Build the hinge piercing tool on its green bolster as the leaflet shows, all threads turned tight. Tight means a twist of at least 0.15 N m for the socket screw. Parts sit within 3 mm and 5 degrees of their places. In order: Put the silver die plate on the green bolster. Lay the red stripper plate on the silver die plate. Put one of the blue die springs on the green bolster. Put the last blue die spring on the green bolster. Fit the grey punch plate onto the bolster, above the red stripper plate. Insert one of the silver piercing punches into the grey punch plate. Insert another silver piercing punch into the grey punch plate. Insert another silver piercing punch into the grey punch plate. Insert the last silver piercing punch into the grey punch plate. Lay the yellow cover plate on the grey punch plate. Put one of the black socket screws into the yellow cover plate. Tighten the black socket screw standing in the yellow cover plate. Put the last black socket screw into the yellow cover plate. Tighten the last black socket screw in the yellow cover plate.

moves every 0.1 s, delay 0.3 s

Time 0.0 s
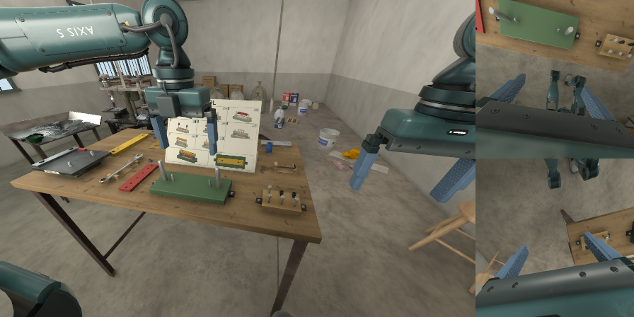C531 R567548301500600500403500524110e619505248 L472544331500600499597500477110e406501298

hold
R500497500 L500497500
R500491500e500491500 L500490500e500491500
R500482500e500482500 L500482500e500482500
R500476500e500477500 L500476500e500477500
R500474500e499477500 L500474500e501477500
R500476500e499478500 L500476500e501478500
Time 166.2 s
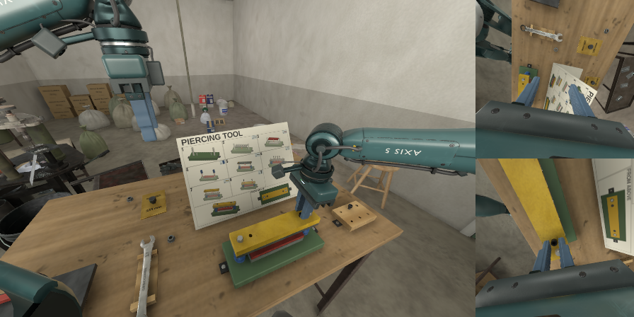C531 R544590324500600500446500584016e604523279 L457532327500600500463500593058e396506293

R500500500500440500500
R500501500500439500500
R500503500500439500500e500505501
R500505500500443499500
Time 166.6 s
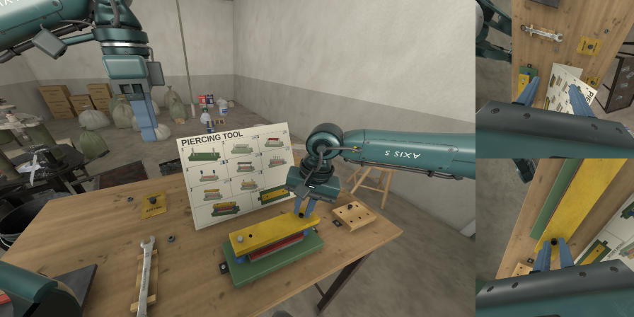C531 R544591324500600500402500522016e605526280 L457532327500600500463500593058e396506293

R500504500500464499500
R500502500500487500500
hold
R500500500500500500500
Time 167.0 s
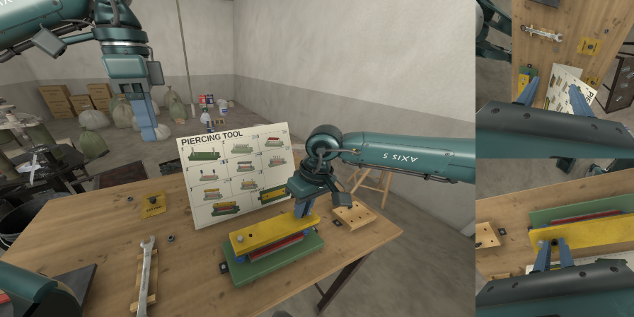C532 R544592324500600500415500448016e605528280 L457532327500600500463500593058e396506293

hold
R500500500500504500483
R500500500500525500500
R500500500500548500500
R500500500500559500500
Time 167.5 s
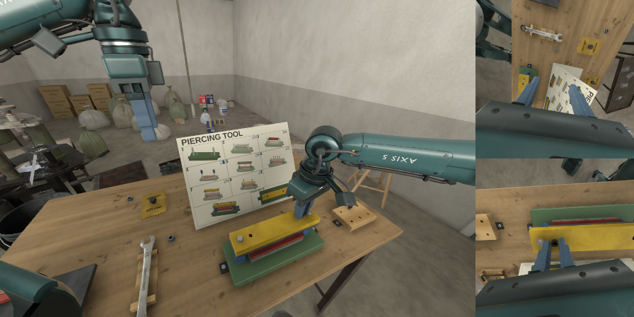C531 R544592324500600500414500449013e605529280 L457532327500600500463500593058e396506293

R499500500500560500500e499493499
R499500500500560500500
R499500500500561500500e498491499
R498500500500561501500
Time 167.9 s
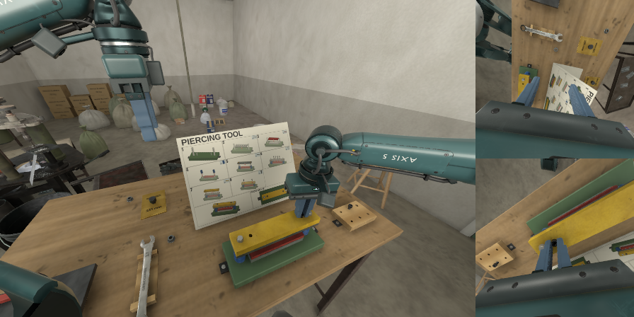C531 R544592324500600500401500514010e605527280 L457532327500600500463500593058e396506293

R498500500500561501500
R498500500500561500500
R498500501500560500500e497491499
R497500501501560500500
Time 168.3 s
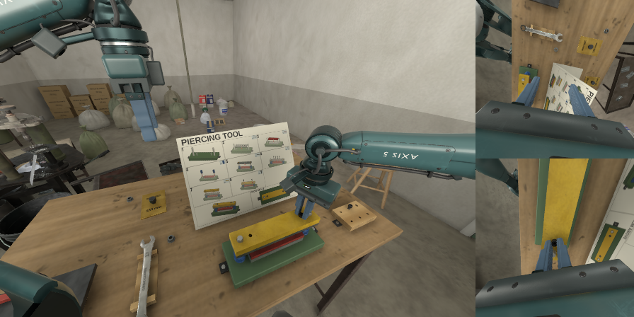C531 R545592324500600500449500586010e604524280 L457532327500600500463500593058e396506293

R497500501501561500500
R497500501501561501500
R498500502501561501500e497489498
R498500502501561501500
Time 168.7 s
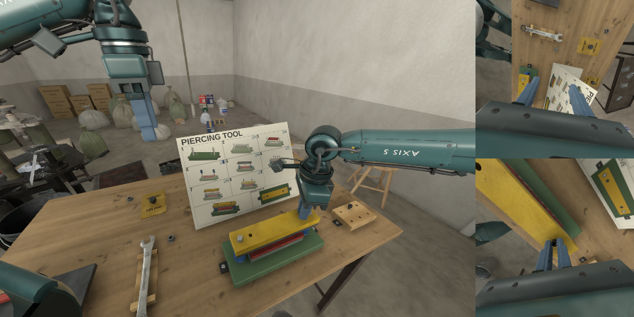C531 R545592324501600499535500594010e602520279 L457532327500600500463500593058e396506293

R498500502501561500500
R498500502501560500500
R498500502501560500500e494488499
R499500502501561500500
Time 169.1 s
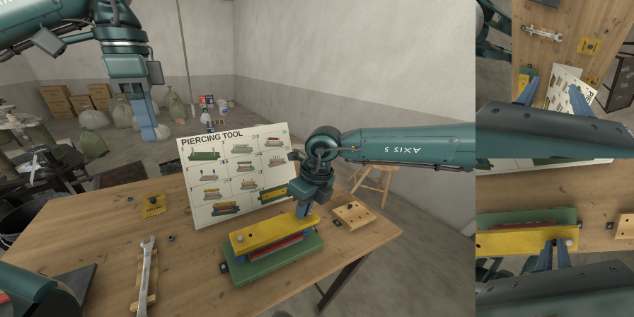C531 R544592324500600499598500520010e601516279 L457532327500600500463500593058e396506293

R499500502501561500500
R499500502501561500500
R499500502500561500500e491486498
R499500502500561500500
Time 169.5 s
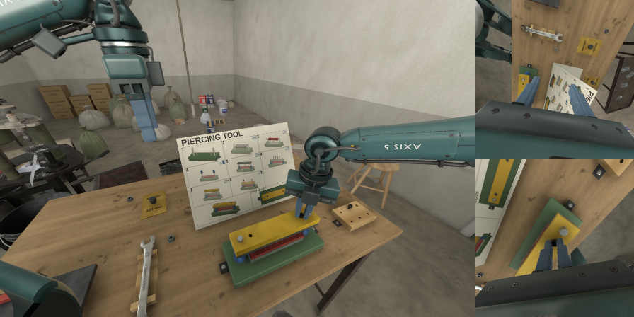C531 R544592324500600499584500445010e599512278 L457532327500600500463500593058e396506293

R500501502500557500500
R500500501500536500500
hold
hold
